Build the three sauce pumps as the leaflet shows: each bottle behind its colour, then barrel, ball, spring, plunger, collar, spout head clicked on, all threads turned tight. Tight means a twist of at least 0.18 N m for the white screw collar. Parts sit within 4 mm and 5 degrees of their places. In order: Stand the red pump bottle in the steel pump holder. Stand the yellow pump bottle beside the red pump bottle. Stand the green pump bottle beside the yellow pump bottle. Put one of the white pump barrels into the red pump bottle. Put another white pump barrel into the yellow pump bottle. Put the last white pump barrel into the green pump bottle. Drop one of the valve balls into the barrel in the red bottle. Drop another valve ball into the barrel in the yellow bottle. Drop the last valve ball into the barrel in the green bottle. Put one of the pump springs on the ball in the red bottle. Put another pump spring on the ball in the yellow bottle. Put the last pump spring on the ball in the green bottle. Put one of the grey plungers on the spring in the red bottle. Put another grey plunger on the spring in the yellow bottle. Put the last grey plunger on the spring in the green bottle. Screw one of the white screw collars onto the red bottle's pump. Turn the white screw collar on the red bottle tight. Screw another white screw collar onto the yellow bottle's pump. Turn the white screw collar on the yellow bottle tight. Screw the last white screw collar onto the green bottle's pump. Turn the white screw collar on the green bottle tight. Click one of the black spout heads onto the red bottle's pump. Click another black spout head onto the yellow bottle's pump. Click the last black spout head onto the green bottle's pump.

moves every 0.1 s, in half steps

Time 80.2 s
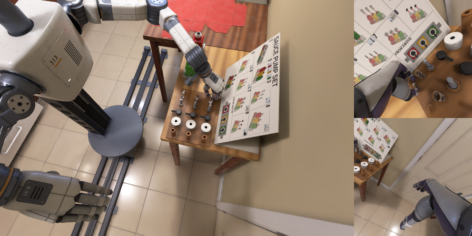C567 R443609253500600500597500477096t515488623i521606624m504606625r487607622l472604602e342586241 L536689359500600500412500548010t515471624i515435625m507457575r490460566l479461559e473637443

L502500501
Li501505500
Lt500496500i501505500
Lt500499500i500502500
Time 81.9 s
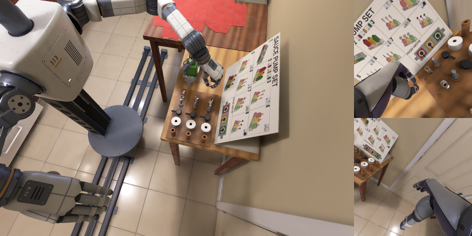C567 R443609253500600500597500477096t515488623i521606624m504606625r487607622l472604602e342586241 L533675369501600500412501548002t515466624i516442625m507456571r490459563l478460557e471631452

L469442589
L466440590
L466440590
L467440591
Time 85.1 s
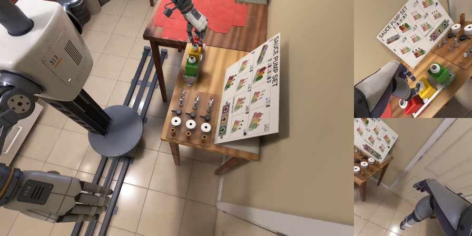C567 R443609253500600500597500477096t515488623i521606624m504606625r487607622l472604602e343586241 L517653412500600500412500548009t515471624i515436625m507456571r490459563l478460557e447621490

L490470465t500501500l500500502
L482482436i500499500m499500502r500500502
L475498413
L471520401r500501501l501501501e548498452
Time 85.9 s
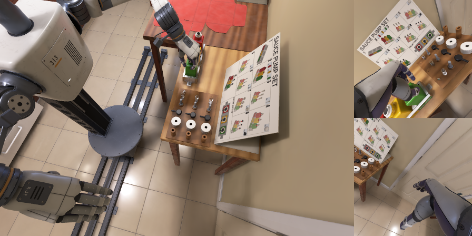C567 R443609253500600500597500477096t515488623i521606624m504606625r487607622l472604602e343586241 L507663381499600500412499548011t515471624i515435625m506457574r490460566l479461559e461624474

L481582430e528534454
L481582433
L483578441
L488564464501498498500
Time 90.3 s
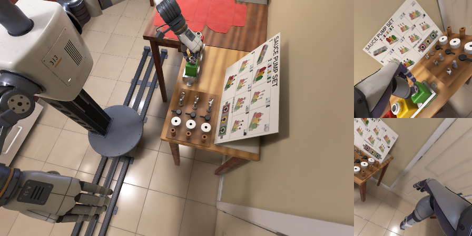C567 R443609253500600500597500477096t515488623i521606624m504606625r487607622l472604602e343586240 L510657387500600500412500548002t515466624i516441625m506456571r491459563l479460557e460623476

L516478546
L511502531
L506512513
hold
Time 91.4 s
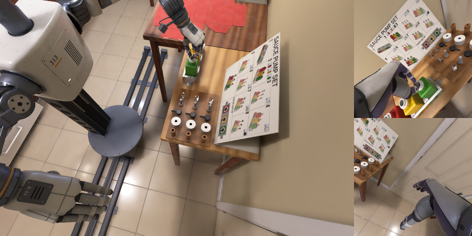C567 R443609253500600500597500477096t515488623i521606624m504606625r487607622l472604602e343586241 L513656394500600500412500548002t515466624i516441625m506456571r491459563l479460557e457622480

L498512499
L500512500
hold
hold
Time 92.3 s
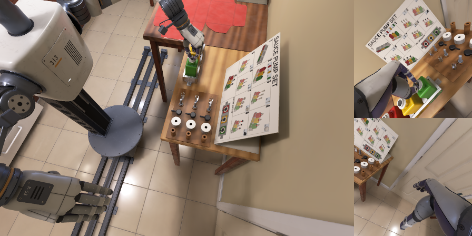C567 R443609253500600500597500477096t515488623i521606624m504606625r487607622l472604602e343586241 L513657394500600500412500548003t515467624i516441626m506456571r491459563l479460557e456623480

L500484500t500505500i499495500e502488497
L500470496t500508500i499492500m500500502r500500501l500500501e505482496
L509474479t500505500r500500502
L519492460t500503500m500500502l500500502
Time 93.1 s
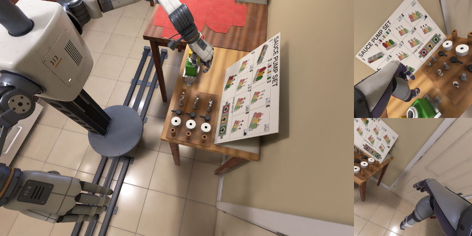C567 R443609253500600500597500477096t515488623i521606624m504606625r487607622l472604602e343586241 L522660375499600500412499548014t515474624i515432626m506456574r491460565l478460559e467623464

L547552404e539518406
L549552406e534518403
L546552411r499500501e526518408
L540554419
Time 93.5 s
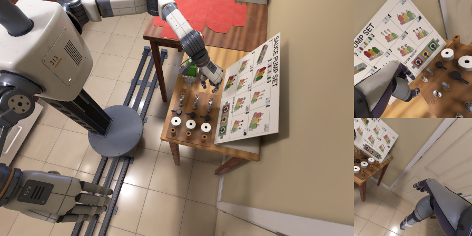C567 R443609253500600500597500477096t515488623i521606624m504606625r487607622l472604602e343586241 L532670356499600500412499548014t515474624i515432626m506456574r490460566l478461560e474627445

L528548446499498497500
L515542474
L504524493
hold
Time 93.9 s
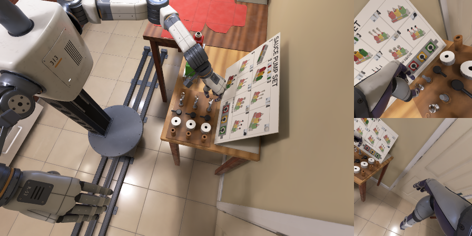C567 R443609253500600500597500477096t515488623i521606624m504606625r487607622l472604602e343586241 L534677350500600500412500548014t515474624i515432626m506456574r490460566l478461560e475631436

hold
hold
hold
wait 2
L501510503
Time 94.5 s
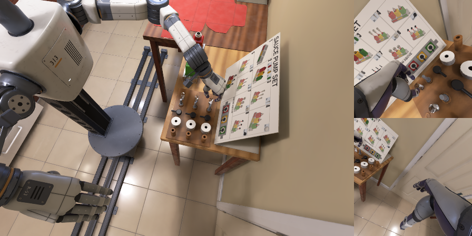C567 R443609253500600500597500477096t515488623i521606624m504606625r487607622l472604602e343586241 L534677350500600500412500548014t515474624i515432626m506456574r490460566l478461560e475631437

L500518504
L501524503
L500522500
L500514500
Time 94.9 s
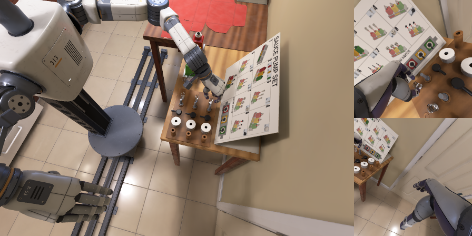C567 R443609253500600500597500477096t515488623i521606624m504606625r487607622l472604602e343586241 L534681351500600500412500548014t515474624i515432626m506456574r490460566l478461560e475633437

hold
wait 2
L500502500t500495500i500506500
hold
Lt500495500i500506500
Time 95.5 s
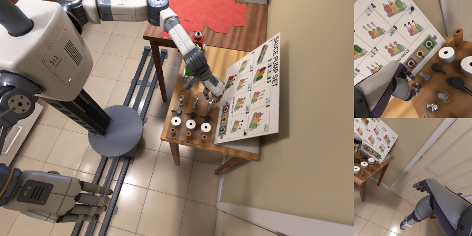C567 R443609253500600500597500477096t515488623i521606624m504606625r487607622l472604602e343586241 L534682351500600500412500548009t515471624i515436626m506456574r490460566l478461560e475633437

Lt500496500i500504500
Lt501497499i501505499r500500499
Lt501494499i501507498m500500497r500500497l501500497
Li501507498
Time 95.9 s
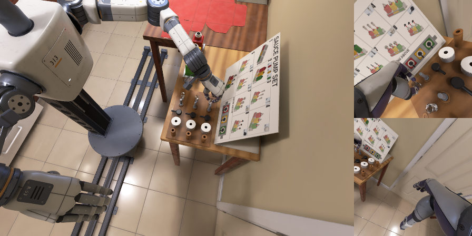C567 R443609253500600500597500477096t515488623i521606624m504606625r487607622l472604602e343586241 L534682351500600500412500548005t515468624i516440626m506456574r490460566l478461560e475633437

Lt500494499m500500497r500500497
Lm500500497r500500497l501500498
L500498500m500500497l500499498
L500484500t501495499i501504499m500500497r500499498
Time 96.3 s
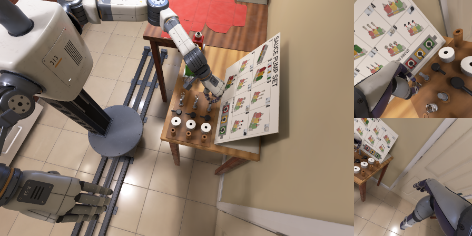C567 R443609253500600500597500477096t515488623i521606624m504606625r487607622l472604602e343586241 L534682351500600500412500548004t515468625i516441625m507456570r490460562l479461556e475633437

L500464500t501496499l500499499
L500434504498500496500t500497499i500503499e502464516
L497412515495502492500m500500501
L490420546495502490500t500498499i500502499r500500501l501500501
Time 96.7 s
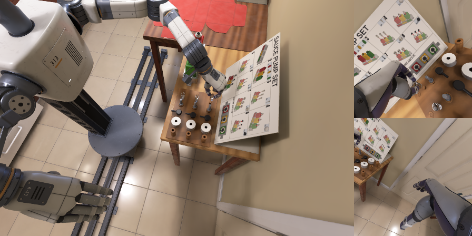C567 R443609253500600500597500477096t515488623i521606624m504606625r487607622l472604602e343587241 L534670352503600498412503548005t515468624i516440625m507456568r490459561l478460555e475628440

L485442578497500491500t500496499i500503499m500500502
L481462602495500492500t501494499i501505499m500500501
L480470611494500491500m500500499r500499499l500500499
L478476612494500491500i501506499m500500498r500499498
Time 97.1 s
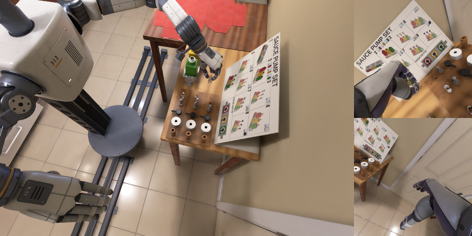C567 R443609253500600500597500477096t515488623i521606624m504606625r487607622l472604602e343587241 L531661370510599495413511548004t515467624i516440626m507456569r490459562l479460556e469626459

L477476613495500492500e442490605
L478476615495500492500t500496499i500504499e434484602
L478476615495500492500t500497499i500503499
L479476613495500492500t500498499m500500501r500500501l500500501
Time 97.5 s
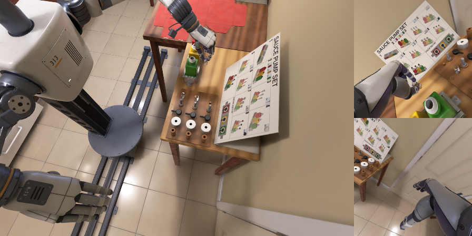C567 R443609253500600500597500477096t515488623i521606624m504606625r487607622l472604602e343587241 L527656393516598491414518547005t515468625i516440626m507456568r490459560l478460554e456624480

L479474613495500492500i500502499m500500502r500500502l500501502
L478476615495500492500m500500503
L478476612495500492500t500498500r500501502l501501502
L479476610495500492500t501495499i501505499
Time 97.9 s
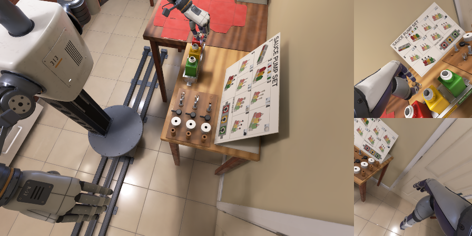C567 R443609253500600500597500477096t515488623i521606624m504606625r487607622l472604602e343587241 L523651416522597488415525546005t515468624i516440626m507456570r490459562l478461556e438622496

L481478602495500492500t501494499i501506499m500500499r500500499l501499499
L486490577495500492500t501493498m500500497r500499498
L491504547t501495499l500499498
L497508519499502497500t500496499i500504499
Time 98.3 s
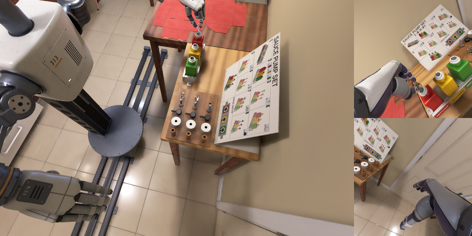C567 R443609253500600500597500477096t515488623i521606624m504606625r487607622l472604602e343587241 L520648432527595485416531546004t515467624i516440626m507456568r490459561l479460555e424621504

L500504507t500497499m500500501
L500502500500500500500t500497499i500503499r500500501l500500501
Lt500498499i500502499m500500502
Lm499500502r500501502l500501502
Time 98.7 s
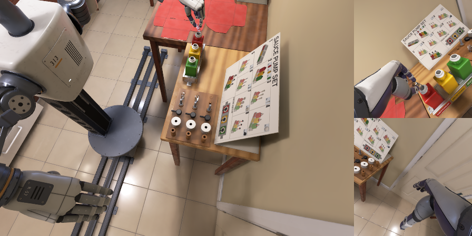C567 R443609253500600500597500477096t515488623i521606624m504606625r487607622l472604602e343587241 L520649433527595485417531546005t515468624i515440626m507456569r490459562l478460556e423621504

Lt500498500
Lt500496499i500504499m500500502
Lt501494499i501506499m500500499l501500500
Lt501493498m500500498r500499498l501499498
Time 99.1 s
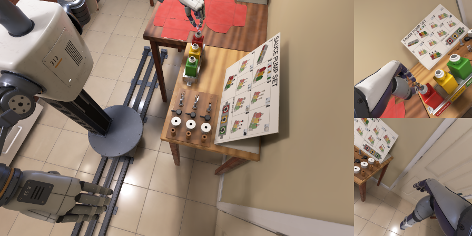C567 R443609253500600500597500477096t515488623i521606624m504606625r487607622l472604602e343587241 L520649433527595485417531546005t515468624i516440626m506456571r490460563l478461557e423621504

Lt501495499m500500497
Lt500496499i500504498
L500502500499500497500t500497500i500503499m500501500e496490502
L500508500499500494500t500498499i500502499m500500501r500500501l500500501
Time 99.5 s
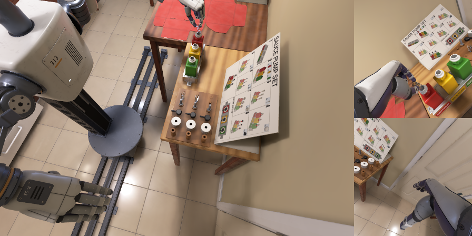C567 R443609253500600500597500477096t515488623i521606624m504606625r487607622l472604602e343586241 L520649433528595485417531546005t515468624i516441626m506456569r490459561l479460555e423620504

L497512501499500494500m500500502r500501502l500501502
L497514501t500498499m500500502
L499508502m500500502
L497506501t501494499i501505499
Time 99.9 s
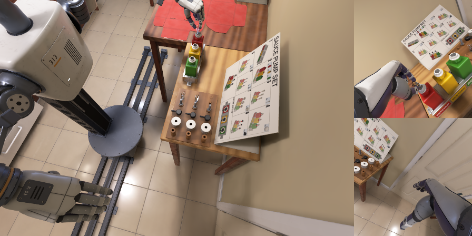C567 R443609253500600500597500477096t515488623i521606624m504606625r487607622l472604602e342586240 L520651433530594484418534546005t515468624i516440626m506456571r491460563l479461557e422620505

L496504502t501493499i501506499m500500498r499499499l500499499
L493502503i501506498m500500497r499499498l500499498
L499502502502500504500t500495499
L504500498507500512500t500496499i500505498m500500498r500500498
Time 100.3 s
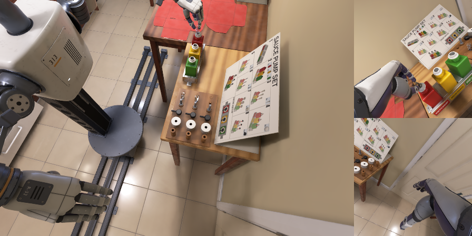C567 R443609253500600500597500477096t515488623i521606624m504606625r487607622l472604602e343586240 L519652434530594485418534546004t515468624i516441626m506456569r490459562l478460556e421619505

L510500495510500521500t500497499i500503499m500500499
L514502493513500525500m500500501r500500501l501500500
L513502492513500525500t500497499i500502499m500500502l501500501
L512504493514500523500r500500502
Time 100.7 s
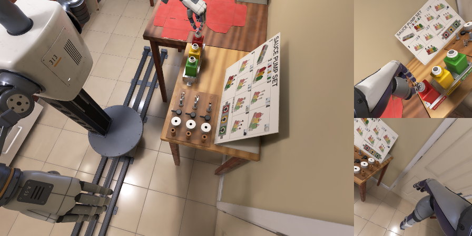C567 R443609253500600500597500477096t515488623i521606624m504606625r487607622l472604602e342586240 L521652433514599493414516548005t515468624i516440625m507456569r490459561l479460555e430620501

L510508495511500519500t500495499i500504499
L508516495508500513500t501493499i501506499m500500499r500500499
L504520498505500508500m500500498l500500499
L501522498502500504500t501494498r500499498l500500498
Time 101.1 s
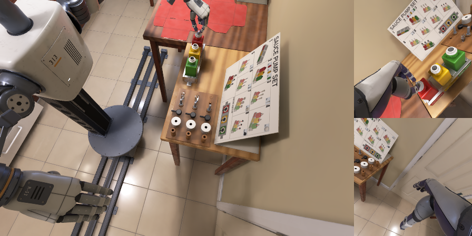C567 R443609253500600500597500477096t515488623i521606624m504606625r487607622l472604602e343586240 L522655432504600499413504548004t515467625i516440626m507456569r490459561l479460556e436621497

L500516500t501496499i501505499
L500508500t500497499r500500499
Li500504499m500500501r500501501l500500501
Lt500498499i500503499m500500502
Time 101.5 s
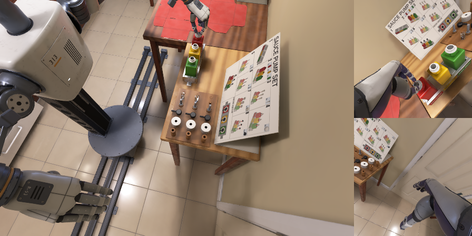C567 R443609253500600500597500477096t515488623i521606624m504606625r487607622l472604602e343586240 L522657432503600499413503548005t515468624i516440626m507456568r490459560l478460554e437621497

Li500502499r500500502l501501502
Lm500500502r500500502l501501502
Lt500498500m500500502r500500502
Lm500500501l500500501
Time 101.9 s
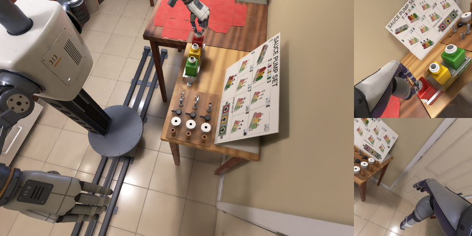C567 R443609253500600500597500477096t515488623i521606624m504606625r487607622l472604602e343586240 L522657432503600499413503548005t515469624i516440626m507456571r490459563l479461557e437621497

Lt500499500i500501500m500500499r500500499l500500499
L500498500t500501500i500499500
Lt500503500i499497500
L500496500t500505500i499495500
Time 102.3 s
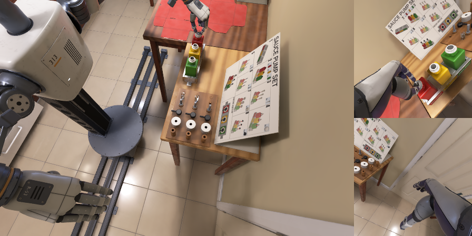C567 R443609253500600500597500477096t515488623i521606624m504606625r487607622l472604602e343586240 L522657432503600499413503548008t515470625i515439626m507456570r490459562l479461556e437621497

L500486500t500506500i499492500m500500502r500500502l500500502
L500476496t500503500i500494500
L500476471m500501503
L498486444m499500502r500500502l500500502
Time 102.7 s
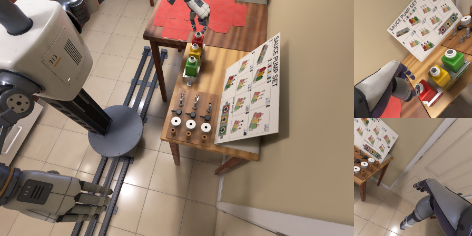C567 R443609253500600500597500477096t515488623i521606624m504606625r487607622l472604602e343586240 L522653429503600499413504548015t515474625i515432626m507457572r490459564l478461558e438621496

L497494417502500501500m499500502
L496498400501500503500r500500502e556498458
L495500390m500500501e561496449
L495500390
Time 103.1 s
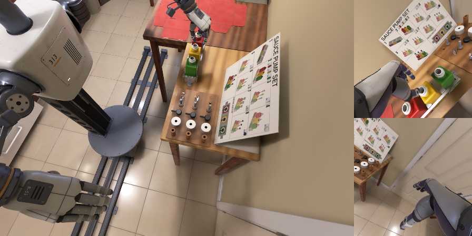C567 R443609253500600500597500477096t515488623i521606624m504606625r487607622l472604602e343586240 L521653409502600499413502548015t515474625i515432626m506456574r490459566l478461559e449621488

L496502392l501500500
L496504392
L496512392501500503500
L495522394
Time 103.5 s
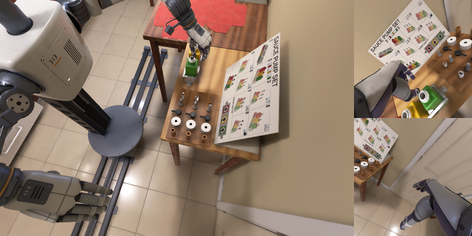C567 R443609253500600500597500477096t515488623i521606624m504606625r487607622l472604602e343586240 L520654387501600500413501548015t515474625i515432626m506456574r490459566l479461559e461622475

L495534397e546510425
L496544402500498500500e539514428
L496554407e534520429
L497562412500500500500e530526429
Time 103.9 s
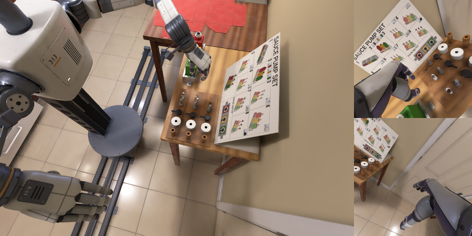C567 R443609253500600500597500477096t515488623i521606624m504606625r487607622l472604602e343586240 L519664367501600500412501548015t515474625i515432626m506456574r490459566l479461559e469625459

L497564420499500502500e522526436
L495566430
L496552455
L499540480
